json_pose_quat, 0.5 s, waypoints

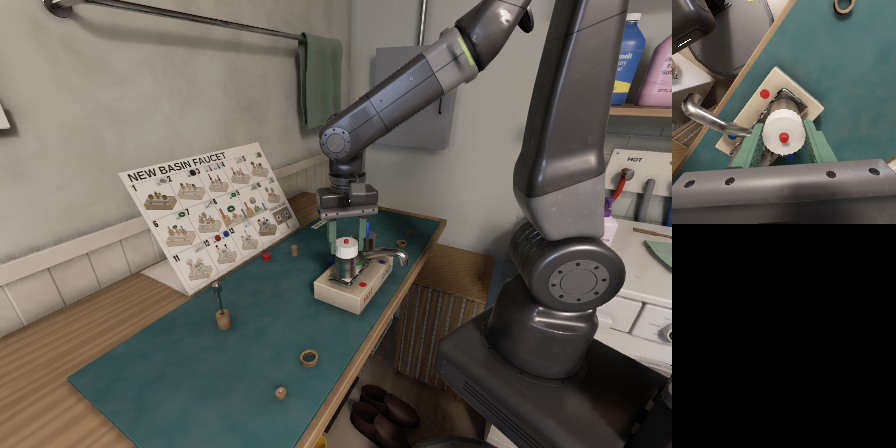R 360 198 136, 0 0 -100, 34 94 0, 46. Base. Camera -89 521 441, 76 -50 -42, -55 -83 0
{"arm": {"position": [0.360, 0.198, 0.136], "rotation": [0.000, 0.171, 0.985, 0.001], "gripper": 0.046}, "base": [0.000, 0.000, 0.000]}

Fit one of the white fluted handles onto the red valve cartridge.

{"arm": {"position": [0.360, 0.199, 0.132], "rotation": [0.001, 0.167, 0.986, 0.000], "gripper": 0.061}}
